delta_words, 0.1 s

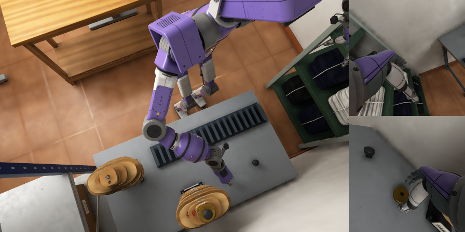R 242 1153 -22, 0 100 0, 61 0 -79, 68, tips 15 5 124, 24 88 126, 7 88 125, -10 40 66. L 699 864 486, 0 100 0, -55 0 83, 96, tips 15 12 123, 21 -106 124, 4 -106 125, -13 -107 122. Base. Camera 1187, 0 97 23, 100 0 0

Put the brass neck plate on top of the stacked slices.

R right 1 down 18 tipaway 0 close 6t500505500i500497500m500495500r500500499 L right 0 B500500500
